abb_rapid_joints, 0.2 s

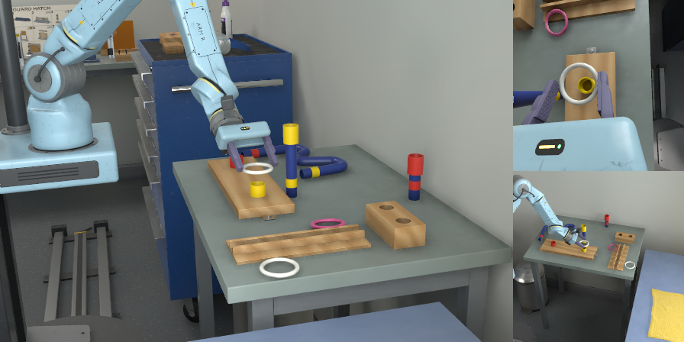R joints 34 42 -11 118 -136 38 -25, 409 -453 86, 9 -78 -62, -99 -12 1, 62. Torso joints 505. Base. Camera 141 -1644 461, 23 92 -30, 97 -25 -3
MoveAbsJ [34.0,42.2,-11.0,117.9,-136.4,37.9,-25.0], vmax, fine, tool0;
g_MoveTo 62.1;
Set_torso [505.0];
Set_base [0.0,0.0,0.0];

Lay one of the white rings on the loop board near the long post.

MoveAbsJ [34.9,44.3,-10.0,117.9,-139.6,39.9,-22.7], vmax, fine, tool0;
g_MoveTo 57.3;
Set_base [0.0,-0.1,0.0];
